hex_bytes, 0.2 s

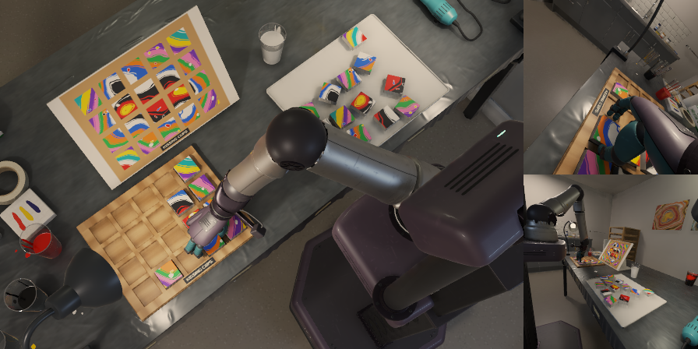R -130 1418 329, 0 100 0, -79 0 -61, 56, tips 14 15 124, 25 86 126, 6 86 126, -10 43 56, -22 42 51. Base. Camera 1448, 0 94 34, 100 0 0

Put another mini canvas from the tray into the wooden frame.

80080080080080080073F800800800800800800800800800800800800800800800800800800
